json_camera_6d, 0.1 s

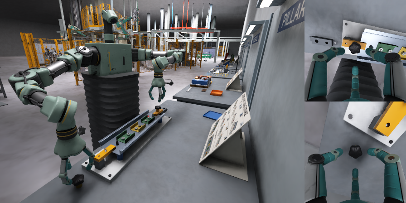R -280 253 536, 0 94 33, 86 17 -49, 69, tips 0 -43 147, 37 21 147, -37 22 146. L 41 -20 1024, 0 95 33, 21 32 -92, 60, tips 0 37 146, 33 -19 146, -34 -19 146. Base. Camera 492, 1 -94 -33
{"right": {"position": [-0.280, 0.253, 0.536], "rotation": [0.515, -0.281, 0.810, 0.857, 0.171, -0.486], "gripper": 0.069, "thumb": [0.000, -0.043, 0.147], "index": [0.037, 0.021, 0.147], "middle": [-0.037, 0.022, 0.146]}, "left": {"position": [0.041, -0.020, 1.024], "rotation": [0.978, -0.065, 0.196, 0.206, 0.320, -0.925], "gripper": 0.060, "thumb": [0.000, 0.037, 0.146], "index": [0.033, -0.019, 0.146], "middle": [-0.034, -0.019, 0.146]}, "base": [0.000, 0.000, 0.000]}

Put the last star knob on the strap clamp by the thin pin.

{"right": {"position": [-0.280, 0.253, 0.535], "rotation": [0.514, -0.281, 0.810, 0.858, 0.171, -0.485], "gripper": 0.069, "thumb": [0.000, -0.043, 0.147], "index": [0.037, 0.022, 0.147], "middle": [-0.037, 0.022, 0.146]}, "left": {"position": [0.041, -0.027, 1.022], "rotation": [0.978, -0.064, 0.196, 0.206, 0.324, -0.923], "gripper": 0.060, "thumb": [0.000, 0.037, 0.146], "index": [0.033, -0.019, 0.146], "middle": [-0.033, -0.019, 0.146]}, "base": [0.000, 0.000, 0.000]}
